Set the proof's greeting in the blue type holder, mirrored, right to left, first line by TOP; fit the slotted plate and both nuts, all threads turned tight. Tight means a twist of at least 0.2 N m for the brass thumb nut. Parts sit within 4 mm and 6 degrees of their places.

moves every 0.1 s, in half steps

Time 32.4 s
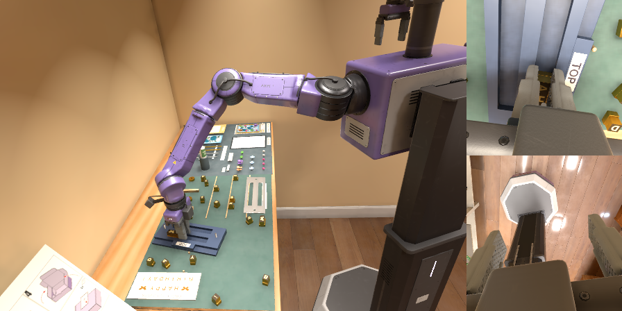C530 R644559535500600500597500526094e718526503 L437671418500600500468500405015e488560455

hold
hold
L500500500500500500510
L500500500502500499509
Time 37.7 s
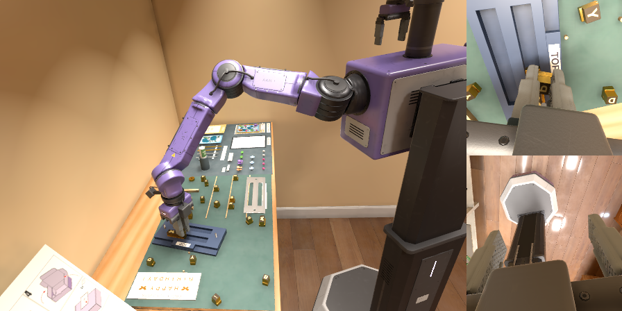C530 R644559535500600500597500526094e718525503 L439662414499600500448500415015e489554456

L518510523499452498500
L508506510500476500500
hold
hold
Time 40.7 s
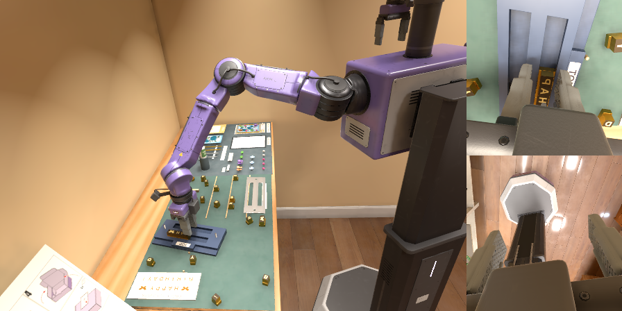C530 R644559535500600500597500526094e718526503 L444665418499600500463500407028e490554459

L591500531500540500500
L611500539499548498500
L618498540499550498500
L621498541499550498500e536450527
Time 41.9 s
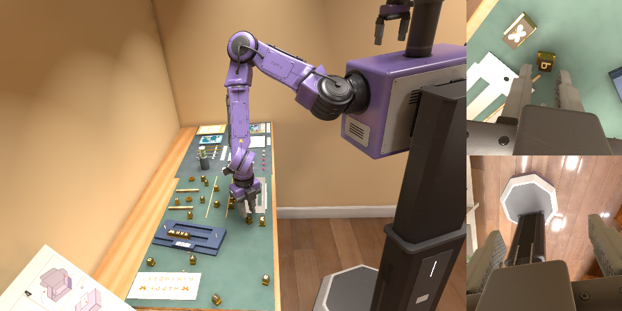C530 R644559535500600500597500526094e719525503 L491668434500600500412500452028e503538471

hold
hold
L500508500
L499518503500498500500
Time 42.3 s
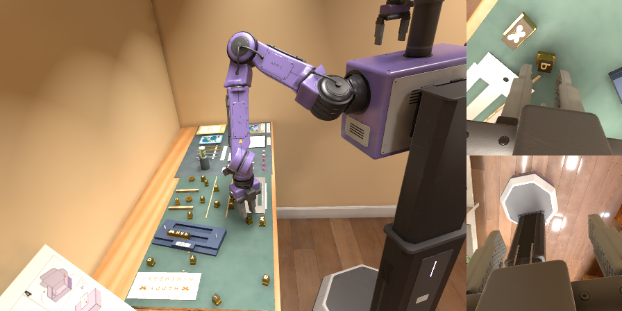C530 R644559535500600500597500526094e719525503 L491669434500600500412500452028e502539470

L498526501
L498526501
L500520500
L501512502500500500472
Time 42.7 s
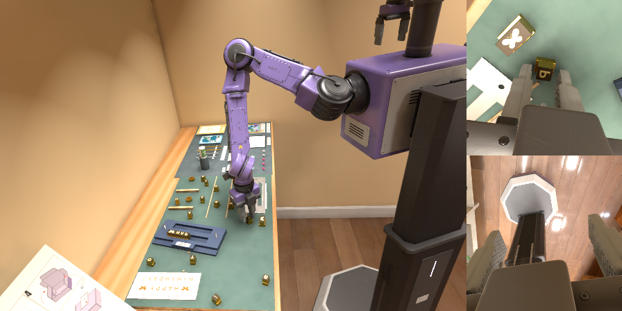C530 R644559535500600500597500526094e719525503 L491673435500600500413500451023e500542470

L501506502
hold
hold
L502498499
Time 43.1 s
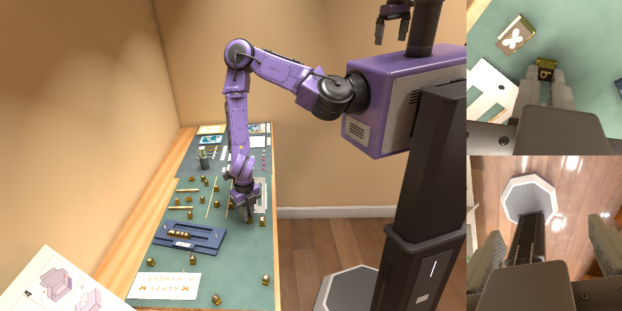C530 R644559535500600500597500526094e719525503 L491673435500600500413500451015e500543470

L502476499
L499452498500502500500
L492438497500512500500
L484440491500528500500
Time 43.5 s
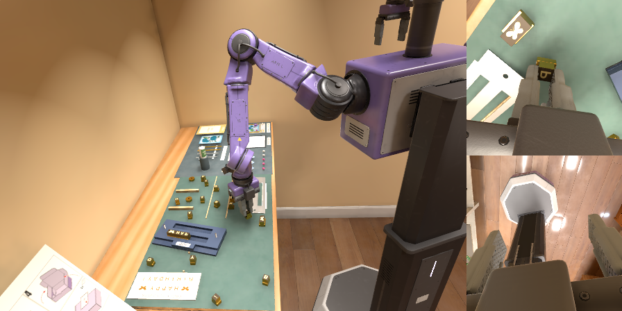C530 R644559535500600500597500526094e718525503 L490665434500600501411500455015e503537470

L462462485500558500500e520492518
L442484477500586500500e500520517
L427498472500604500500e485536510
L424502469500610500500e477538500
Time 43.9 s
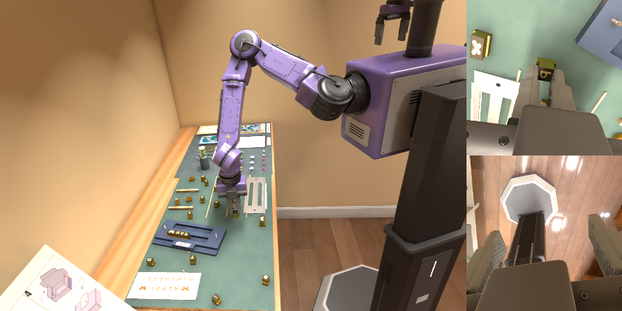C530 R644559536500600500597500526094e719525503 L479662430500600501400500509015e504538473

L423502467500612500500
L426500469501614502500
L426498469501614502500e474530482
L426498469499612503500e476532481
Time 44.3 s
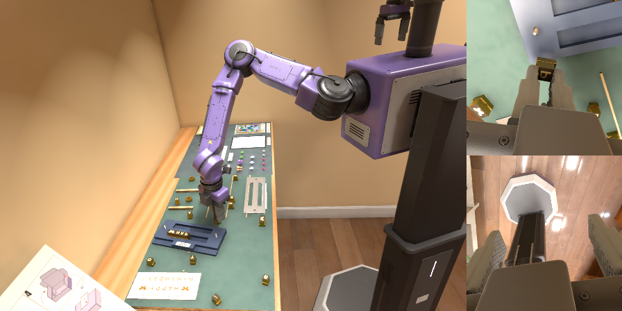C530 R644559535500600500597500526094e719525503 L465662424501600501433500574015e499544470

L426500469498612501500e474532478
L426500470500612500500e475528473
L426504470501612502500e472530466
L431508471501606502500e473530463
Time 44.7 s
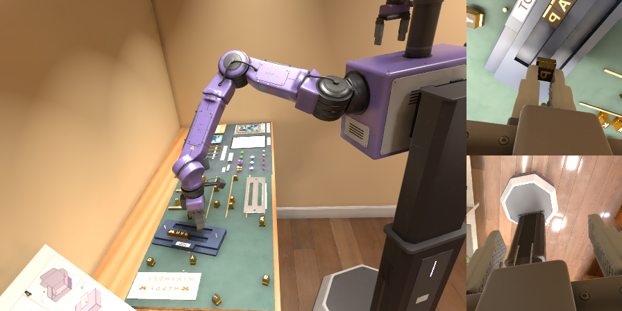C530 R644559535500600500597500526094e719526503 L451662418500600500500500600015e494550465

L446510478501582502500e477528468
L465510486500552500500
L483506494501526502500
hold
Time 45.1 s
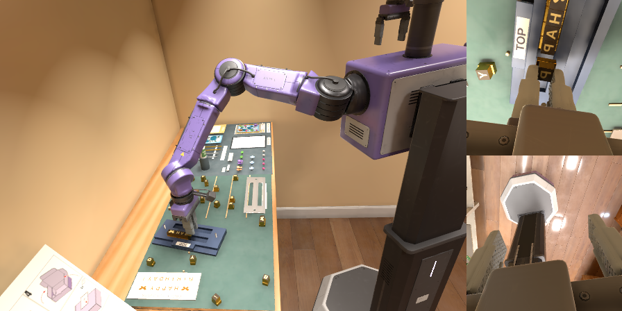C530 R644559535500600500597500526094e719526503 L445664416500600500532500595015e491555460

hold
hold
hold
L502510499
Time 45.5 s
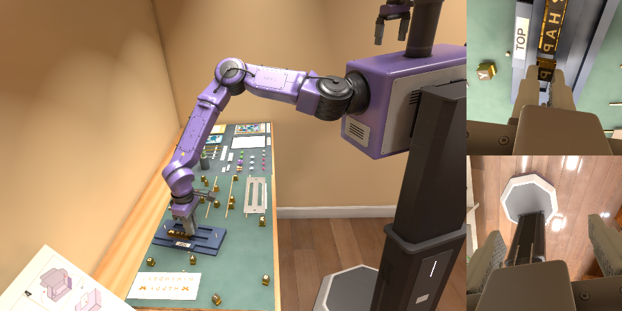C530 R644559535500600500597500526094e718526503 L445664416500600500532500595015e491554460

L502518499
L502522499
L501520502
L501518502
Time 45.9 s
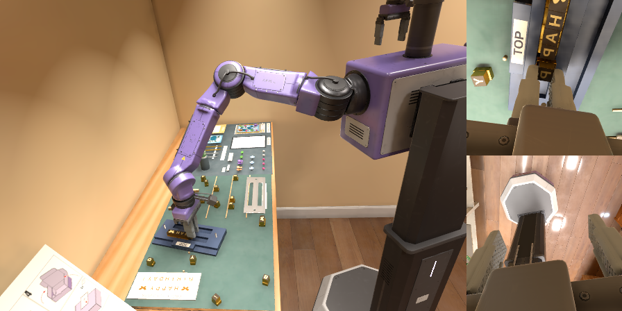C530 R644559535500600500597500526094e718525503 L445668416500600500532500595015e490556459

L502516499
L500516500
L498516501
L496512501
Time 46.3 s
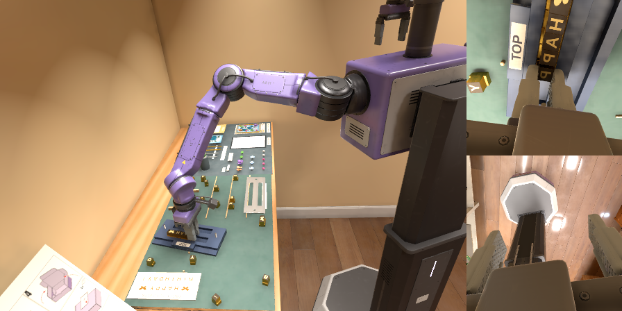C530 R644559535500600500597500526094e718526503 L445671416500600500532500595015e489558458

hold
hold
L500500500500500500510
L500500500500500500509
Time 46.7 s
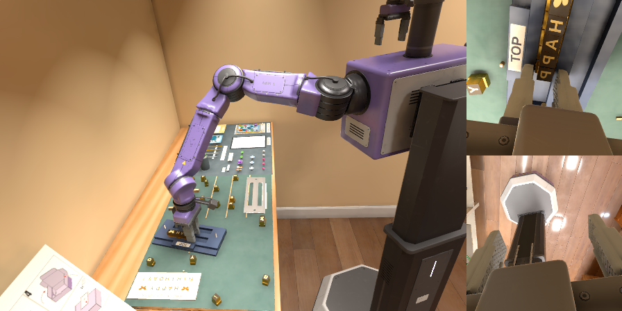C530 R644559535500600500597500526094e718526503 L445671416500600500532500595025e489559458

hold
hold
L502496499
L502476499
L501456497
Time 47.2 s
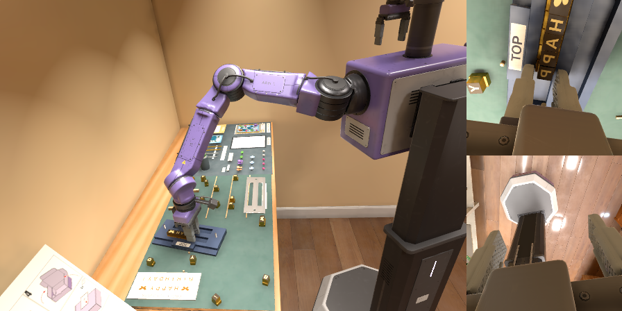C530 R644559535500600500597500526094e718526503 L445670416500600500532500595024e489558458

L501460487500494500500
L505482464499488498504
L512502425499476498500e483516462
L517512393500466500500e478522442
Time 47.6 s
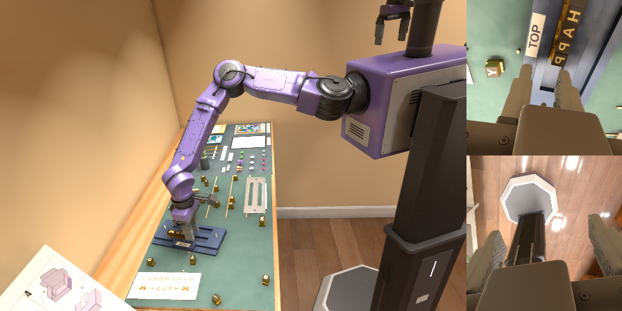C530 R644559536500600500597500526094e718525503 L446665410500600500525500597028e489556456

L516514402500468500500e480522443
L510514432500478500500e486520458
L505508468500490500500
hold
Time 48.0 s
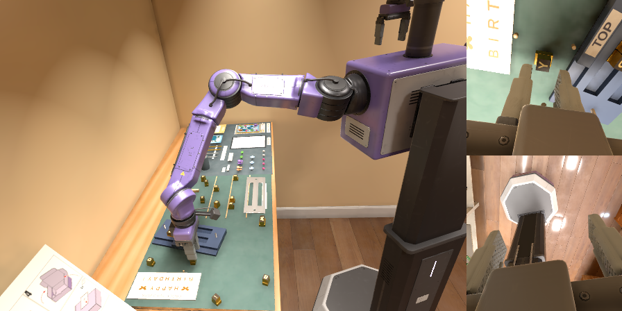C530 R644559535500600500597500526094e719525503 L448668395501600500509500600028e486560447

L502500499
hold
hold
L500510500
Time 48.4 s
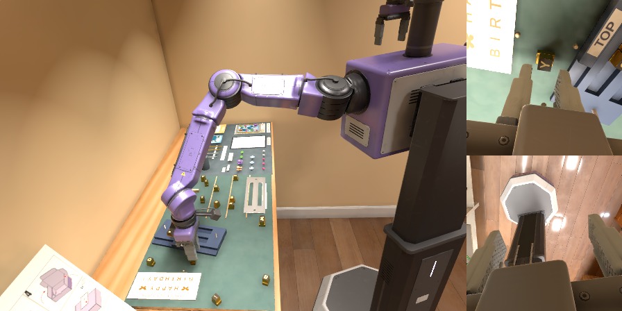C530 R644559535500600500597500526094e719525503 L448668395500600500509500600028e486560447

L498520501
L498526501
L499524498
L500520500
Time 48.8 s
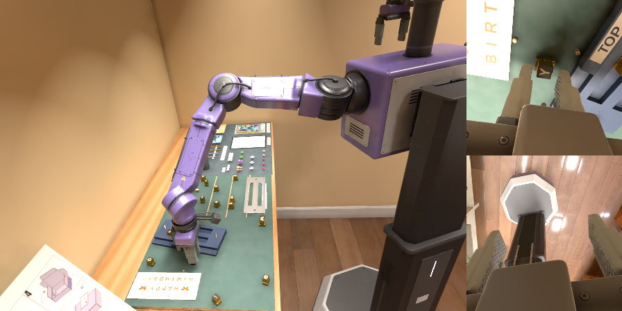C530 R644559535500600500597500526094e719525503 L448672395500600500509500600028e485562445

L502512499500500500472
hold
hold
L500500500
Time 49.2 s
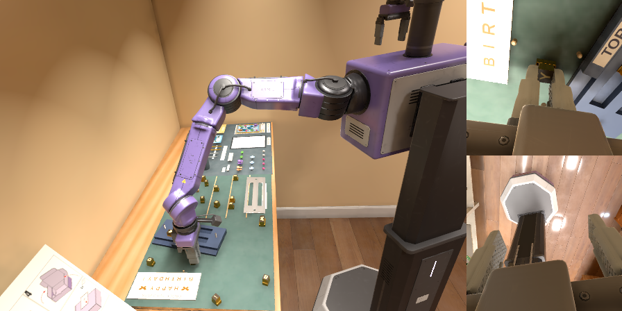C530 R644559535500600500597500526094e719525503 L448674395500600500509500600015e485562444

L500496500
L500476500
L501452502
L501438515500506500500
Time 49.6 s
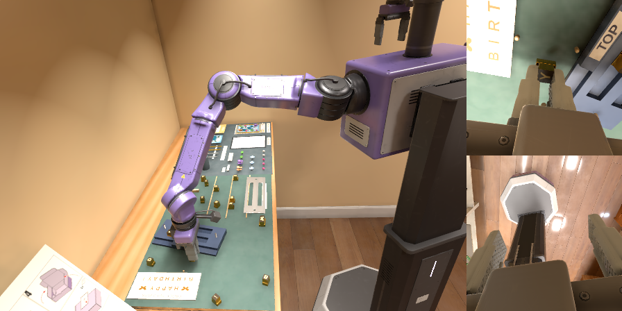C530 R644559535500600500597500526094e719525503 L448668395500600500509500600015e486560446

L503440535500512500500
L502464572500524500500
L503490597500532500500e526478567
L503508591500532500500
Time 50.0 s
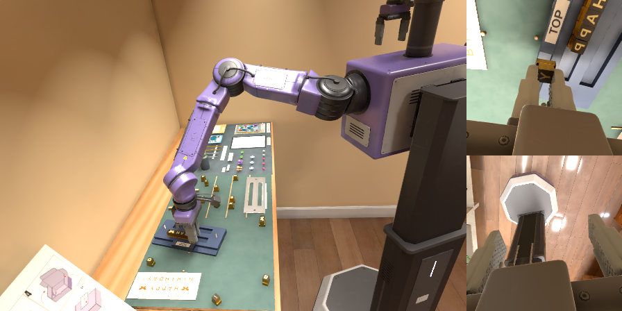C530 R644559535500600500597500526094e719525503 L448662409500600500525500597015e489554456

L504512565500522500500
L501508532
L502502510502504499500
hold
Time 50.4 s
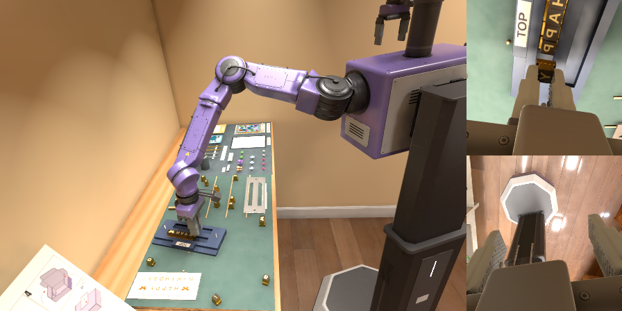C530 R644559535500600500597500526094e719525503 L449664414500600500532500595015e491553461

L500500500
hold
hold
L500508500
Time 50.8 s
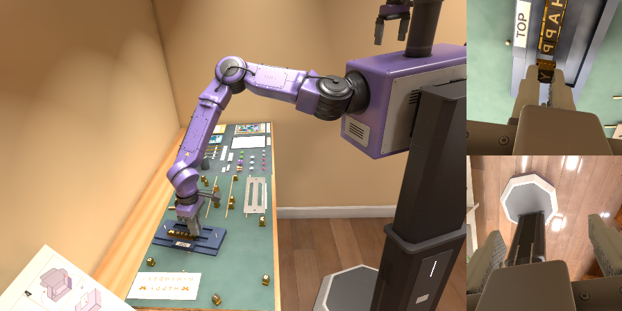C530 R644559536500600500597500526094e719525503 L449664415500600500532500595015e491553461

L500518500
L499524498
L499522498
L500518500
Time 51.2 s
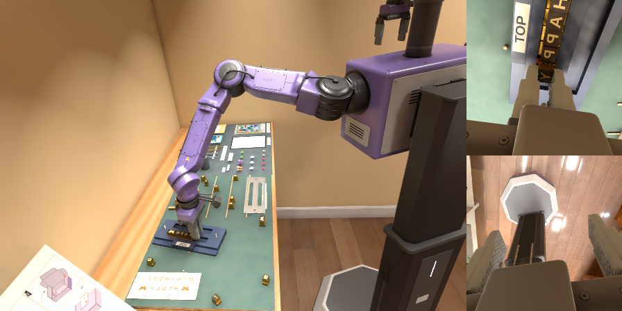C530 R644559535500600500597500526094e719525503 L449668414500600500532500595015e490556459

L500516500
L500516500
L498516501
L498510501
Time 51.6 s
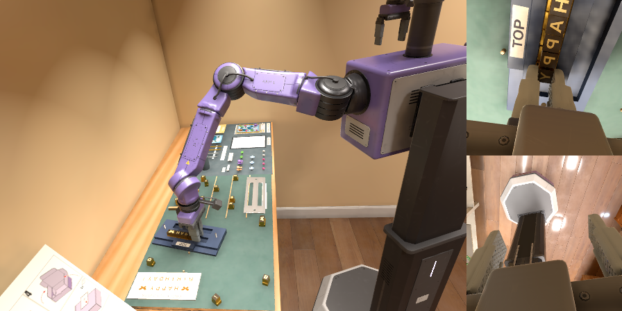C530 R644559535500600500597500526094e719525503 L448671414500600500532500595015e489557458

hold
hold
hold
L500500500500500500510
L500500500500500500509
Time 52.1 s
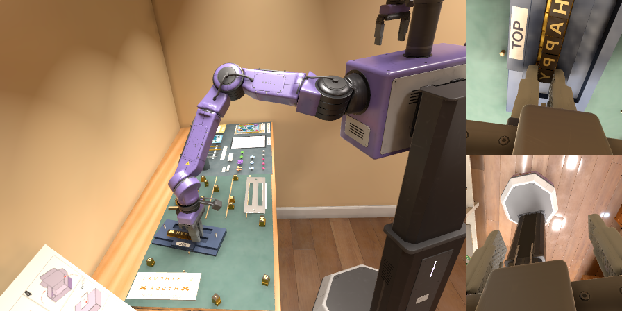C530 R644559535500600500597500526094e719525503 L448672415500600500532500595025e489558458

hold
hold
L500486500
L500462500
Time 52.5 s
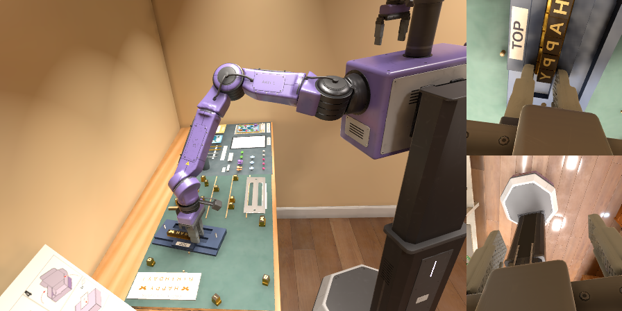C530 R644559535500600500597500526094e719525503 L448671414500600500532500595024e489557458

L508454503500494500500e515474522
L524470506500480500500
L551490515500456500504
L584498523500424500500
